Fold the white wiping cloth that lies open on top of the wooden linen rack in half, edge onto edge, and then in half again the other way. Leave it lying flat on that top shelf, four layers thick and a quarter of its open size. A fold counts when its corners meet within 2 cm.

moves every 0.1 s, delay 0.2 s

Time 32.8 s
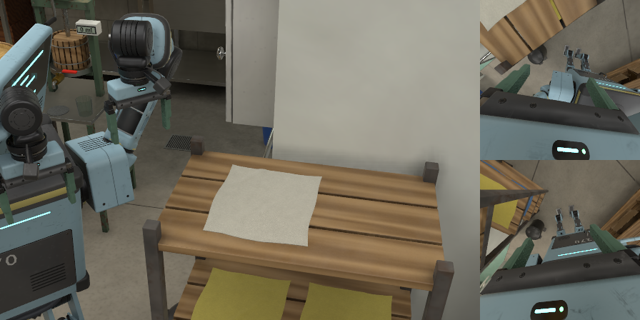C533 R409677471500600500415500447110e340648449 L453663519501600499415500447110e456646586

hold
R499495502e507508491 L499496502e503499501
R497486505499500499500e518516483 L497487505499500499500e502493504
R498480505498500499500e520515488 L497481505498500499500e499485506
R499482501e511503501 L499483502e498482504
R502492496501500501500e502498505 L503491496501500501500e500486497
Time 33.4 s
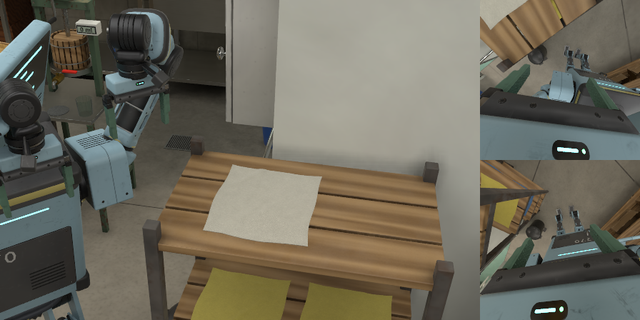C533 R408672472502600499415501447110e346652445 L452657520502600498415500447110e456643587

R504503493503500502500 L505500492502500501500e503494491
L504504492502500501500
hold
hold
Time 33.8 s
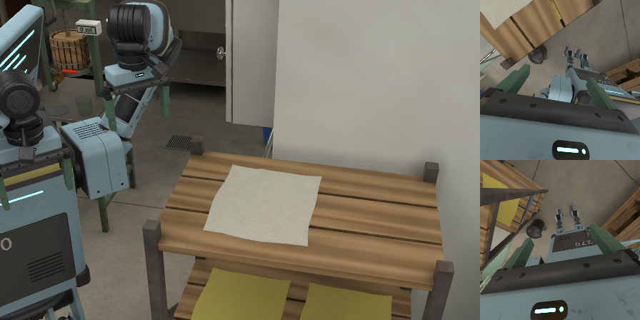C533 R410671470499600501415500447110e347653445 L453656518500600500415500447110e457640585

hold
R499499502 L515500505500495500487e498500505
L535501505500489500474e497500507
L549502507500487499500e499502506
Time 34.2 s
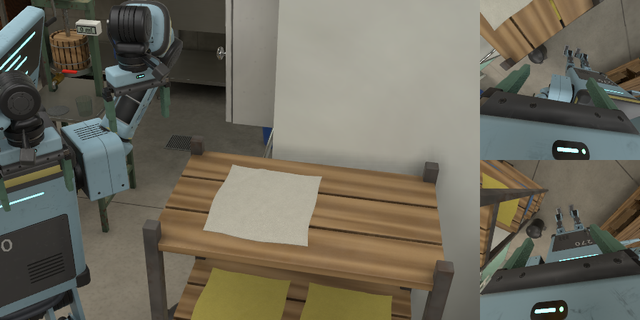C533 R409670471500600501415500447110e347652446 L455656519501600500417500445110e457640586

L554503510500487499474e503503503
L555505512499487499500e508505501
L555506511499487498487
L557510509500487497500
